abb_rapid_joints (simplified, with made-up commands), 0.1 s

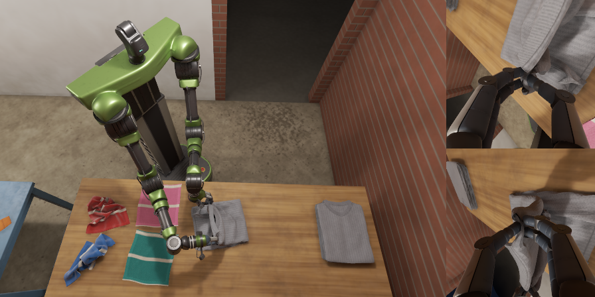R joints 26 25 73 77 -77 100, 694 -309 957, 42 48 -77, -50 -58 -64, 0, tips 0 -6 144, 12 11 145, -12 9 146. L joints -47 29 83 5 -92 106, 536 -171 958, 46 30 -83, -32 -82 -47, 0, tips 0 15 143, 12 -1 145, -12 0 146. Torso joints 659. Base. Camera 806 -396 2293, -28 36 -89, 78 62 0
T_ROB_R: MoveAbsJ [26.1,24.9,72.9,77.5,-77.1,100.3], v10, fine, tool0;
T_ROB_R: g_MoveTo 0.0;
T_ROB_R: Set_thumb [0.0,-5.8,144.4];
T_ROB_R: Set_index [11.5,10.8,145.1];
T_ROB_R: Set_middle [-11.5,9.5,146.4];
T_ROB_L: MoveAbsJ [-47.1,28.5,82.8,5.2,-92.4,106.2], v10, fine, tool0;
T_ROB_L: g_MoveTo 0.0;
T_ROB_L: Set_thumb [0.0,14.8,143.3];
T_ROB_L: Set_index [11.5,-0.8,144.8];
T_ROB_L: Set_middle [-11.5,-0.2,146.3];
Set_torso [658.6];
Set_base [0.0,0.0,0.0];

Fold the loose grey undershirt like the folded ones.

T_ROB_R: MoveAbsJ [28.5,24.0,70.3,79.1,-78.7,96.3], v150, fine, tool0;
T_ROB_R: Set_thumb [0.0,18.6,129.5];
T_ROB_R: Set_index [11.5,-7.8,137.0];
T_ROB_R: Set_middle [-11.5,-12.3,135.6];
T_ROB_L: MoveAbsJ [-49.3,28.9,78.5,4.5,-89.6,108.1], v200, fine, tool0;
T_ROB_L: g_MoveTo 0.3;
T_ROB_L: Set_thumb [0.0,-8.5,131.2];
T_ROB_L: Set_index [11.5,15.7,135.2];
T_ROB_L: Set_middle [-11.5,20.4,134.0];
Set_base [-0.2,-0.1,0.0];
